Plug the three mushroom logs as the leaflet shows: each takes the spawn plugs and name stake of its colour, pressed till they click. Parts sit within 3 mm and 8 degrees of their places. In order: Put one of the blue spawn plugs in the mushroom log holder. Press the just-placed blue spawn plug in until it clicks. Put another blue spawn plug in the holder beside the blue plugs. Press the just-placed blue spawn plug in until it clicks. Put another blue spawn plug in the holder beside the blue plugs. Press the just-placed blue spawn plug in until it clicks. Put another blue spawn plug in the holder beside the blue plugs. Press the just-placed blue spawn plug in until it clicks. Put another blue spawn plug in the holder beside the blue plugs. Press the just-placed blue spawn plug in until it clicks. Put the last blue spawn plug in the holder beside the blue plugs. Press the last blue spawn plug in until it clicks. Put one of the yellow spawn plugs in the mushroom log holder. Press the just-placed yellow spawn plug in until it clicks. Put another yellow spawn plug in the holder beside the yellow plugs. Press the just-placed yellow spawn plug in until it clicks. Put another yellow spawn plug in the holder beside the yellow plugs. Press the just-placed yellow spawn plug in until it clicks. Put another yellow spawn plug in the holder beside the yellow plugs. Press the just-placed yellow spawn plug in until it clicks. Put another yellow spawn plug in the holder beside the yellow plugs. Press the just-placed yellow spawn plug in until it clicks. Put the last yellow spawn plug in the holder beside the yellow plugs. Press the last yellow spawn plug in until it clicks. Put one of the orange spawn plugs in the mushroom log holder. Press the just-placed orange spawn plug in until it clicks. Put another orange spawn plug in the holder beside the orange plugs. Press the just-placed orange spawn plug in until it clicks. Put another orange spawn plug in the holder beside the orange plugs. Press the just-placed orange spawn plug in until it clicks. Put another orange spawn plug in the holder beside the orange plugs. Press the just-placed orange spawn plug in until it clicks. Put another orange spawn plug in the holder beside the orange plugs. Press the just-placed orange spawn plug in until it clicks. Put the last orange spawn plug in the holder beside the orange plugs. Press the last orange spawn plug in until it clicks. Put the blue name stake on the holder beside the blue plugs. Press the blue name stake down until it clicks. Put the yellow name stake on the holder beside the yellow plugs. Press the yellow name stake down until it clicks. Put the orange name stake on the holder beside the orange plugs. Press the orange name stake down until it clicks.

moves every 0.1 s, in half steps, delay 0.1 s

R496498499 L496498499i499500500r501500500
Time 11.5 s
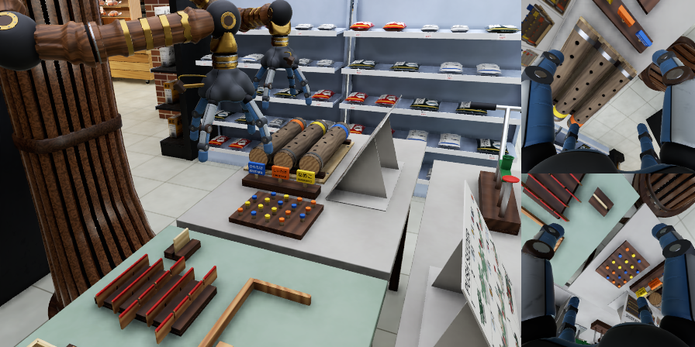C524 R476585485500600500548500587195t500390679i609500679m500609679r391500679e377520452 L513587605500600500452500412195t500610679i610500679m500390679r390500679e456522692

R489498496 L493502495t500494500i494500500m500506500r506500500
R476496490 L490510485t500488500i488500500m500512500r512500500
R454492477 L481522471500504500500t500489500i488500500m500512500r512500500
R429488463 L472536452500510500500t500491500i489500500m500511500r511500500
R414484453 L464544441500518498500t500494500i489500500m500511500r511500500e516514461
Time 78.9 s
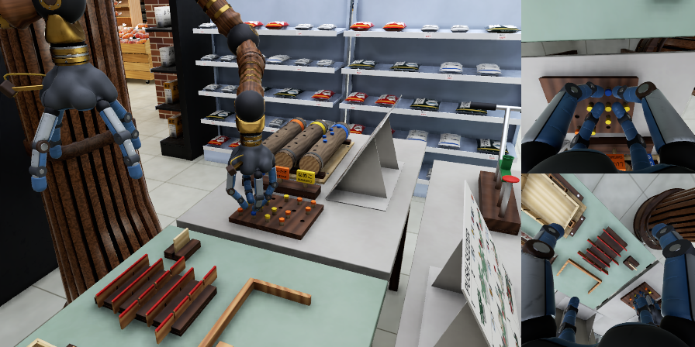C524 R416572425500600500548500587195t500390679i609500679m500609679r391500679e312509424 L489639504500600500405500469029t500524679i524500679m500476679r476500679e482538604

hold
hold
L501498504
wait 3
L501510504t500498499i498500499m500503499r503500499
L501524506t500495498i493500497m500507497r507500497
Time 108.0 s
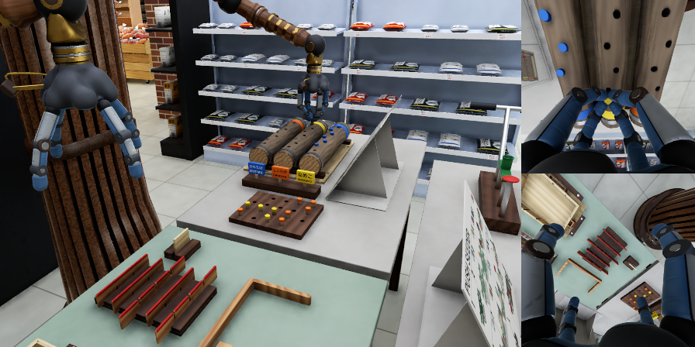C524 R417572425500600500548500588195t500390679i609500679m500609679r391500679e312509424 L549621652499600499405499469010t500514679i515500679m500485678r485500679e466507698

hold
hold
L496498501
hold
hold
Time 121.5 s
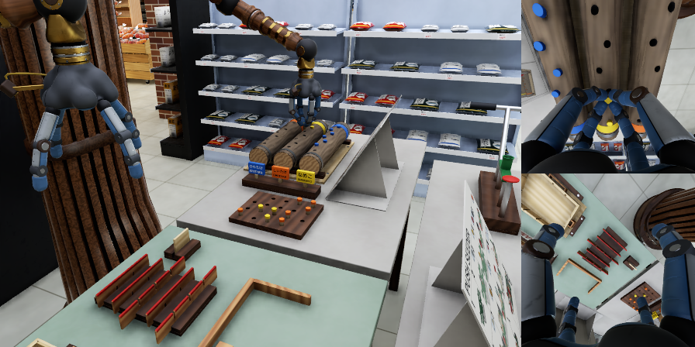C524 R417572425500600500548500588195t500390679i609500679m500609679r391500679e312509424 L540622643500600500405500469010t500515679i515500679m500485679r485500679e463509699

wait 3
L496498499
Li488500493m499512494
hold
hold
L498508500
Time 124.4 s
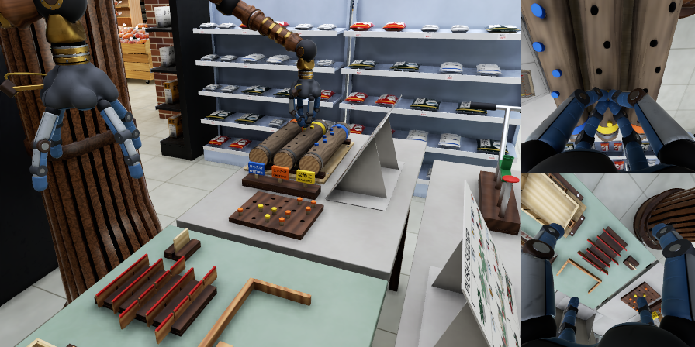C524 R417572425500600500548500587195t500390679i609500679m500609679r391500679e312509424 L540623643500600500405500469005t500513680i512500680m500488680r487500680e463509699

L498504500t500496498i496500498m500505497r504500498
L498508500t500494497i492500496m500509495r508500496
L498512500t500493497m500510495
L498512500i492500496
L496516501t500490494i486500492m500515492r514500492
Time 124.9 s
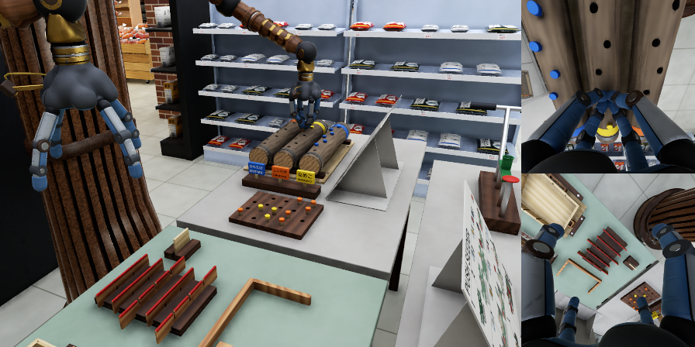C524 R416572425500600500548500587195t500390679i609500679m500609679r391500679e312509424 L540625643500600500405500469002t500511680i511500680m500489680r489500680e463510698

L496522501t500485491i480500488m500521487r520500488
L498524500t500485491i478500487m500523486r521500487
L498518500i479500487
hold
hold
L498502500
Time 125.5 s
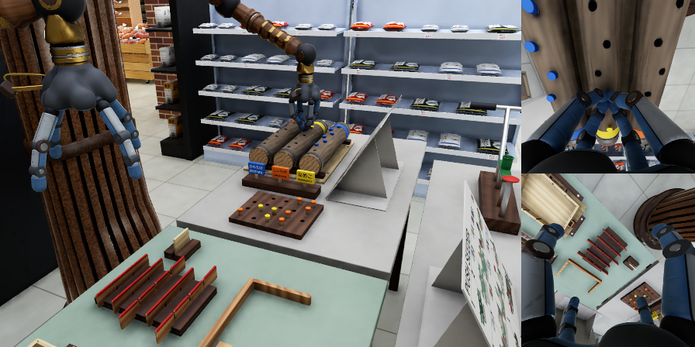C524 R416572425500600500548500588195t500390679i609500679m500609679r391500679e313509424 L540626643500600500405500469000t500510680i510500680m500490680r489501680e463511697

L498492498m500521487
L495484495t500492494i487500491m500513491r513500491
L492480487t500505498i502500497m500497497r498500497
L482480462t500513499i513500499m500487498r488500499e510494496
L474482437t500513500i513500500m500486500r487499500
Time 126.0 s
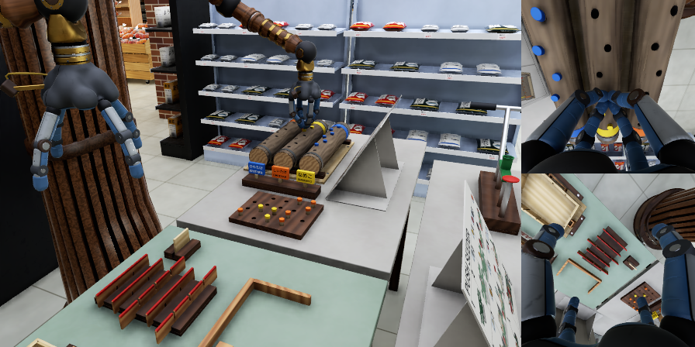C524 R417572425500600500548500587195t500390679i609500679m500609679r391500679e312509424 L538623639500600500405500469008t500515678i513500678m500487678r486501677e463510698

L468484416
L465484406
L462486403e525518468
L462488401e529518463
L462488401e528522457
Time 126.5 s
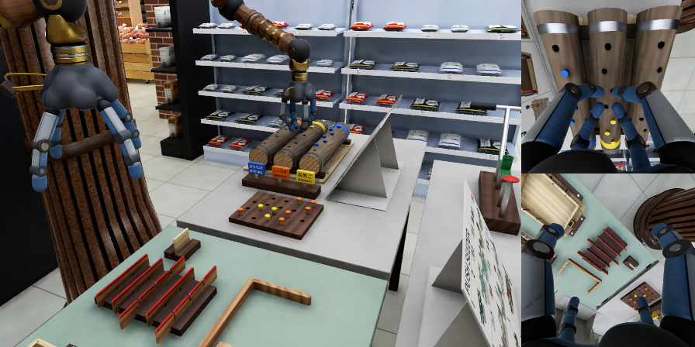C524 R417572425500600500548500587195t500390679i609500679m500609679r391500679e312509424 L530620616500600500405500469029t500524679i524500679m500476679r476500679e467513693

L462488403e527524453
L462490403e526526449
L462492403e528528445
L462500403e525532439
L460506403e524534433
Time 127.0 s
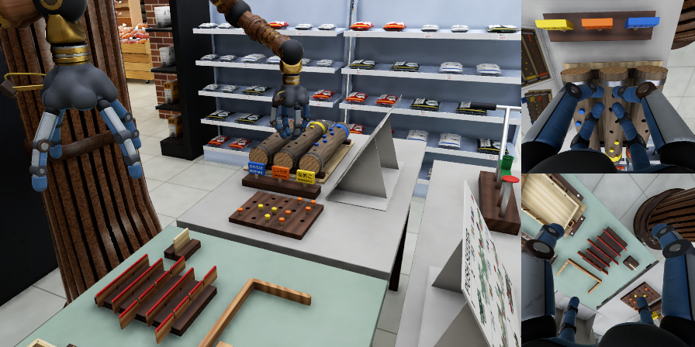C524 R416572425500600500548500587195t500390679i609500679m500609679r391500679e312509424 L520617586500600500405500469029t500524679i524500679m500476679r476500679e475522677

L462514403e521534428
L463520405e518534424
L463522407e514534423
L463520407e512532419
L463520407e509530418
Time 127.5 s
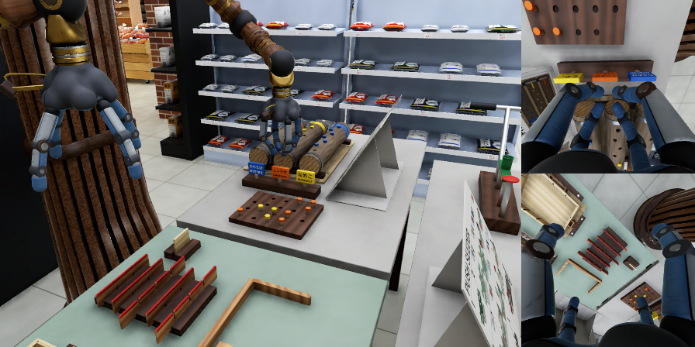C524 R416572425500600500548500588195t500390679i609500679m500609679r391500679e312509424 L511622562500600500405500469029t500524679i524500679m500476679r476500679e479529661

L463520407e507528416
L463520405e507526414
L463520405e504522412
L463522407e500520411
L465522408e498516411
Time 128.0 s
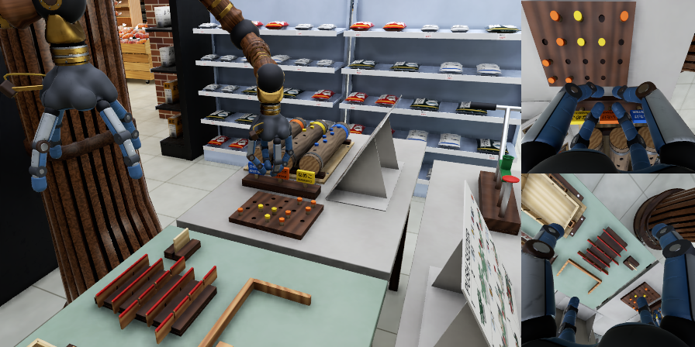C524 R416572425500600500548500588195t500390679i609500679m500609679r391500679e312509424 L501629533499600501405500469029t500524679i524500679m500476679r476500679e482537633

L469524416e497512415
L472526427e494508424
L479526447e493504440
L485526466e493504459
L494524485
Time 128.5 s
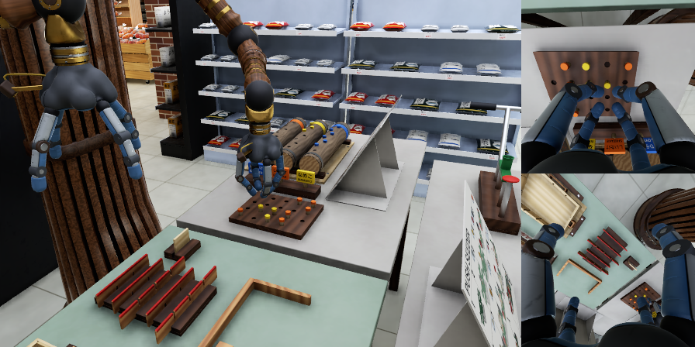C524 R416572425500600500548500588195t500390679i609500679m500609679r391500679e312509424 L495635515500600501405500469029t500524679i524500679m500476679r476500679e481539616

L500518498
hold
hold
hold
L498500502
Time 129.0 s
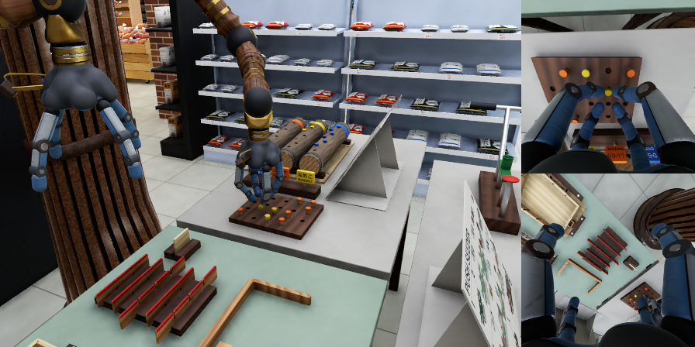C524 R416572425500600500548500588195t500390679i609500679m500609679r391500679e312509424 L495639514500600500405500469029t500524679i524500679m500476679r476500679e480540614

hold
hold
L501498504
hold
hold
L499500504
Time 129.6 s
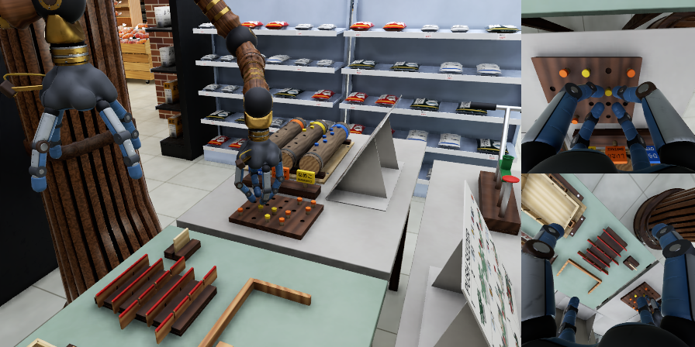C524 R416572425500600500548500587195t500390679i609500679m500609679r391500679e312509424 L495639514500600500405500469029t500524679i524500679m500476679r476500679e480540614

hold
hold
L498510502t500499499i498500499m500503499r502500499
L499522504t500495498i493500497m500507497r506500497
L499528504t500499500i498500500m500502499r501500500
L500528502t500497499i496500498m500505498r504500498
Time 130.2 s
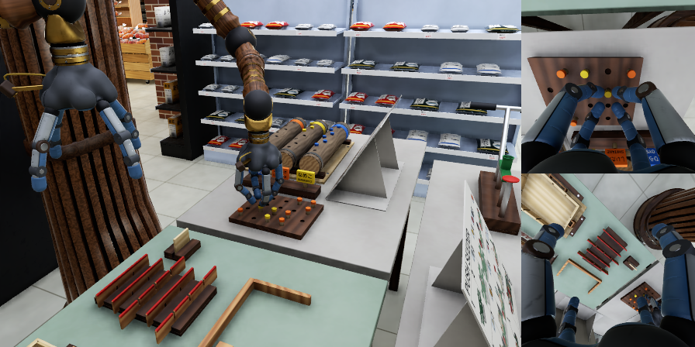C524 R416572425500600500548500587195t500390679i609500679m500609679r391500679e312509424 L494642514500600500405500469025t500523678i522500678m500478678r478500678e479541613

L498520502t500498502i499500502m500502502r501500502
L498510502t500497501i498500501
Lt500497501i498500502m500502502r502500502
L501500504t500495500i495500500m500505500r504500500
Lt500495500i495500500m500506500r505500500
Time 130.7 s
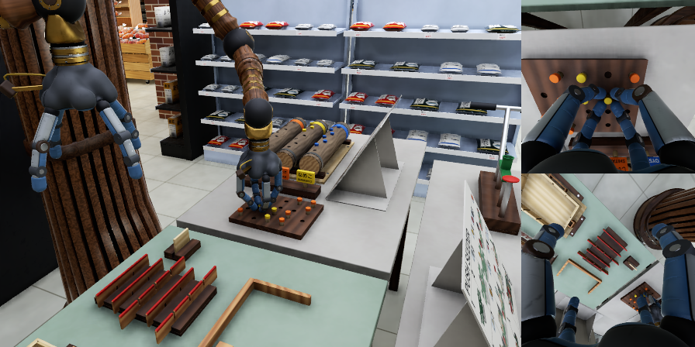C524 R416572425500600500548500587195t500390679i609500679m500609679r391500679e312509424 L494646514500600500405500469017t500519679i519500679m500482679r480500679e477542612

Lt500495500i494500500m500506500r506500500
L498496502t500500499i499500500m500501499r505500500
L498486502t500497498i496500498m500506497r503500498
L498472502t500493496i491500495m500511494r507500495e512490502
L500466502t500491496i488500493m500514493r510500493
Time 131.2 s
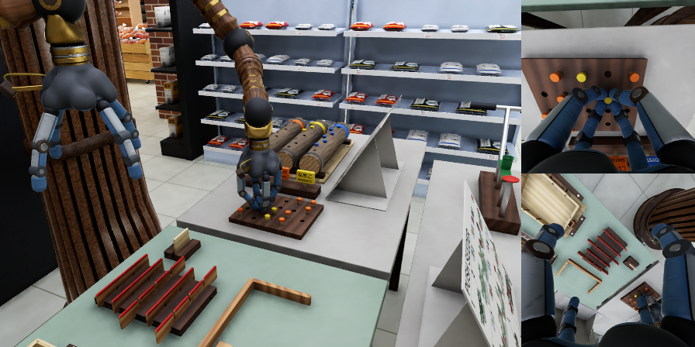C524 R416572425500600500548500587195t500390679i609500679m500609679r391500679e312509424 L494645514500600500405500469012t500516679i516500680m500485680r484500680e478541613

L501466508t500493496i490500494m500511494r508500495
L506470523
L515470544t500493496i490500494m501512493r509500495
L527466567t500492496i489500494m501513493r510500495e514490561
L533460584t500491496i488500493m501514492r511500494e516484574
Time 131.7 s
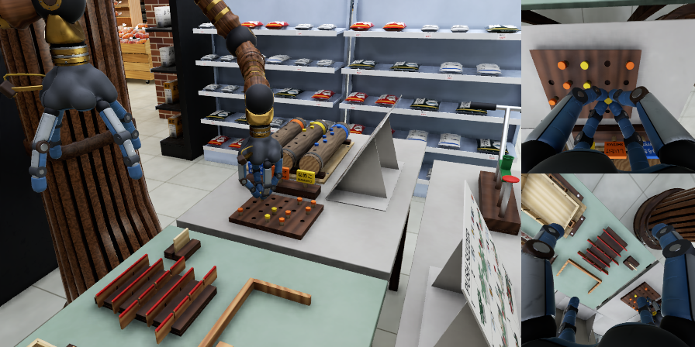C524 R416572425500600500548500588195t500390679i609500679m500609679r391500679e312509424 L496637519500600500405500469010t500515679i515500679m499486680r485500679e479540620

L537458595e511482583
L536460598e507480582
L538460597e507476580
L538462597e504472576
L538464597e502470577
